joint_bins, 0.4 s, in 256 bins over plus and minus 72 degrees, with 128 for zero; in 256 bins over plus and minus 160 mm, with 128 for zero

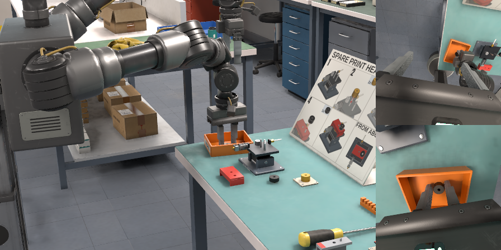R joints 97 -19 -122 54 -65 25 -109, 562 73 22, 0 0 -100, -99 -11 0, 29. L joints 125 11 -128 69 -75 42 142, 619 204 260, 0 0 -100, 0 -100 0, 110. Torso joints 746. Camera 97 -1634 712, 19 92 -33, 98 -21 -5

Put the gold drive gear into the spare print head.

128 128 128 129 128 128 128 88 128 128 128 128 128 128 128 255 128
